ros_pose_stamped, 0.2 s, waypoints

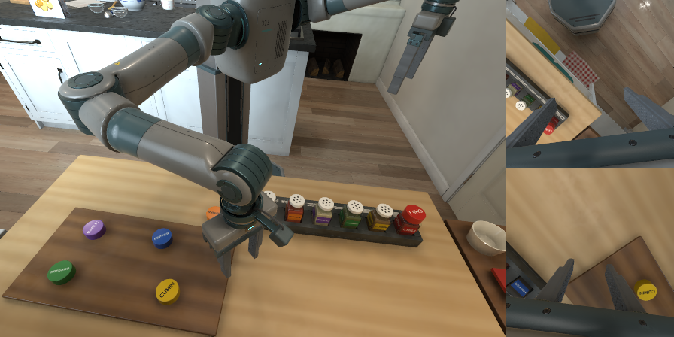R 532 -602 79, 0 1 -100, -19 -98 -1, 60. L 586 -17 318, 0 0 -100, 0 100 0, 128. Base. Camera 703 -799 593, -45 58 -68, 75 65 5
right_pose: {position: {x: 0.5324, y: -0.6022, z: 0.0795}, orientation: {x: -0.995, y: 0.098, z: 0.001, w: 0.004}}
right_gripper: {position: 0.0602}
left_pose: {position: {x: 0.5860, y: -0.0169, z: 0.3181}, orientation: {x: 0.000, y: -1.000, z: -0.001, w: 0.001}}
left_gripper: {position: 0.1280}
base: {forward: 0.0000, left: 0.0000, turn_left: 0.000}

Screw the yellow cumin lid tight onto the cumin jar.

right_pose: {position: {x: 0.4856, y: -0.6756, z: 0.0679}, orientation: {x: -0.997, y: -0.081, z: -0.001, w: 0.002}}
left_pose: {position: {x: 0.5859, y: -0.0168, z: 0.3182}, orientation: {x: 0.000, y: -1.000, z: -0.001, w: 0.001}}
